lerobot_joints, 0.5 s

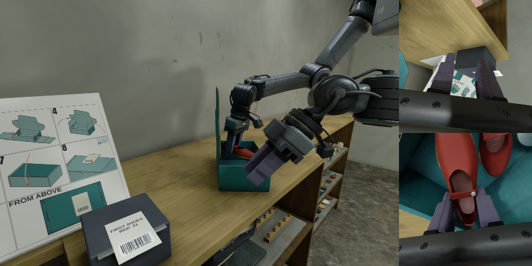R joints 29 -5 -40 62 -34 -82 98, 515 17 79, 17 -9 -98, 44 90 -1, 34. L joints -24 9 8 119 -5 -56 19, 424 354 148, 62 15 -77, -24 97 0, 34. Torso joints 718. Base. Camera 416 756 349, 29 -92 -28, -95 -30 -1
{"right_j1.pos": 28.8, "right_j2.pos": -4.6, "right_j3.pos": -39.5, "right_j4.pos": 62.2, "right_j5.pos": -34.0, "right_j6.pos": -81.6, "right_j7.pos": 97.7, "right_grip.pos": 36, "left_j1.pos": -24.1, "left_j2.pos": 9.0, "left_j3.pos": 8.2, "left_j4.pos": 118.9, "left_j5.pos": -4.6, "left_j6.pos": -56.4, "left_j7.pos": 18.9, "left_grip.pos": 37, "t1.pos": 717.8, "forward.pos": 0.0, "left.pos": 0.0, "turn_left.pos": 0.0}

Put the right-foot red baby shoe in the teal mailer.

{"right_j1.pos": 31.4, "right_j2.pos": -5.0, "right_j3.pos": -46.2, "right_j4.pos": 50.8, "right_j5.pos": -27.3, "right_j6.pos": -71.1, "right_j7.pos": 96.0, "right_grip.pos": 52, "left_j1.pos": -24.1, "left_j2.pos": 9.0, "left_j3.pos": 8.3, "left_j4.pos": 118.9, "left_j5.pos": -4.7, "left_j6.pos": -56.4, "left_j7.pos": 19.0, "left_grip.pos": 37, "t1.pos": 717.8, "forward.pos": 0.1, "left.pos": -0.1, "turn_left.pos": 0.0}
